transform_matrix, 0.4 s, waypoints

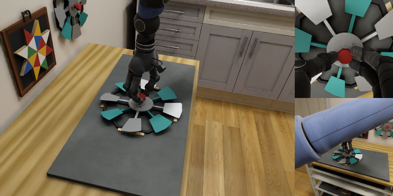R 517 -615 77, 0 0 -100, 94 35 -1, 21, tips 0 -23 176, 15 21 178, -15 21 177. Base. Camera 804 35 609, -34 -72 -61, -92 38 7
matrix: -0.349 0.937 -0.005 0.517 0.937 0.349 -0.004 -0.615 -0.002 -0.006 -1.000 0.077; gripper: 0.021; thumb: 0.000 -0.023 0.176; index: 0.015 0.021 0.178; middle: -0.015 0.021 0.177
base: 0.000 0.000 0.000

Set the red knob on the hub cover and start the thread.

matrix: 0.393 0.920 -0.010 0.516 0.920 -0.393 -0.012 -0.613 -0.015 -0.004 -1.000 0.075; gripper: 0.006; thumb: 0.000 -0.012 0.172; index: 0.015 0.013 0.175; middle: -0.015 0.012 0.174
